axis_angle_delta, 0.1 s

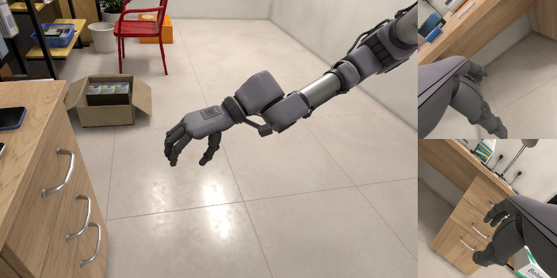R 376 -381 88, 35 5 -93, 92 14 36, 61, tips 15 9 124, 24 84 126, 5 85 125, -14 85 122, -36 84 111. L 487 386 80, 0 0 -100, -100 0 0, 96, tips 15 12 123, 26 -105 124, 5 -106 125, -16 -106 122, -40 -102 103. Camera 444 35 498, -20 -75 -63, -98 21 7

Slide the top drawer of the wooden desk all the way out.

right position: 4.2 -0.5 0.2; rotation: 0.23 -0.97 -0.10 9.8; gripper: 4.1; thumb: 0.0 1.1 0.0; index: -0.1 -1.1 0.0; middle: 0.0 -1.2 0.0; ring: 0.1 -1.1 0.0; little: 0.1 -0.6 -0.1
left position: 0.0 0.0 0.0
